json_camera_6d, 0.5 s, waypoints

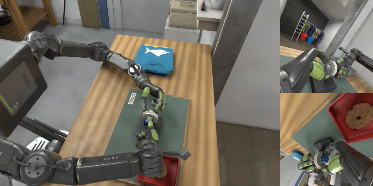R 35 114 773, -5 -74 67, 0 67 74, 36, tips 15 22 124, 23 75 125, 6 72 125, -10 41 62, -21 39 57. L 44 64 808, -17 86 -48, -93 2 37, 30, tips 14 -24 124, 24 -68 125, 7 -70 125, -10 -40 63, -22 -40 56. Base. Camera 742, 1 -67 -74
{"right": {"position": [0.035, 0.114, 0.773], "rotation": [0.998, -0.038, 0.039, -0.003, 0.674, 0.739], "gripper": 0.036, "thumb": [0.015, 0.022, 0.124], "index": [0.023, 0.075, 0.125], "middle": [0.006, 0.072, 0.125], "ring": [-0.010, 0.041, 0.062], "little": [-0.021, 0.039, 0.057]}, "left": {"position": [0.044, 0.064, 0.808], "rotation": [-0.329, -0.510, -0.795, -0.928, 0.020, 0.372], "gripper": 0.030, "thumb": [0.014, -0.024, 0.124], "index": [0.024, -0.068, 0.125], "middle": [0.007, -0.070, 0.125], "ring": [-0.010, -0.040, 0.063], "little": [-0.022, -0.040, 0.056]}, "base": [0.000, 0.000, 0.000]}

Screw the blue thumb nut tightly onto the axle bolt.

{"right": {"position": [0.015, 0.132, 0.727], "rotation": [0.987, -0.152, 0.044, 0.076, 0.698, 0.712], "gripper": 0.038, "thumb": [0.015, 0.020, 0.124], "index": [0.023, 0.074, 0.126], "middle": [0.006, 0.074, 0.125], "ring": [-0.010, 0.041, 0.066], "little": [-0.022, 0.039, 0.059]}, "left": {"position": [0.052, 0.030, 0.829], "rotation": [-0.283, -0.447, -0.849, -0.941, -0.043, 0.336], "gripper": 0.033, "thumb": [0.015, -0.022, 0.124], "index": [0.024, -0.072, 0.125], "middle": [0.007, -0.072, 0.125], "ring": [-0.010, -0.040, 0.065], "little": [-0.022, -0.040, 0.058]}, "base": [0.000, 0.000, 0.000]}
